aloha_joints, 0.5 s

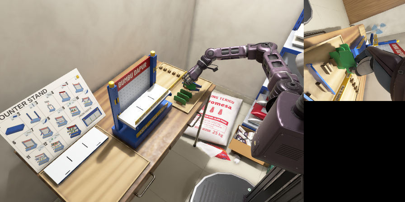R joints 90 79 -106 89 136 -46 -110, 489 -345 104, 48 1 -88, 6 100 4, 0, tips 13 32 104, 18 44 106, 3 43 105, -10 41 103, -23 40 92. Torso joints 574. Base. Camera 291 555 873, 30 -63 -72, -90 -44 0
[1.569, 1.373, -1.855, 1.556, 2.381, -0.805, -1.927, 0.00, 0.013, 0.032, 0.104, 0.018, 0.044, 0.106, 0.003, 0.043, 0.105, -0.010, 0.041, 0.103, -0.023, 0.040, 0.092, 0.574, 0.000, 0.000, 0.000]

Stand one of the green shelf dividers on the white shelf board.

[1.843, 1.301, -1.879, 1.803, 2.063, -0.789, -1.414, 0.00, 0.014, 0.043, 0.101, 0.017, 0.037, 0.103, 0.003, 0.041, 0.104, -0.011, 0.039, 0.102, -0.023, 0.040, 0.092, 0.572, 0.000, 0.000, 0.000]
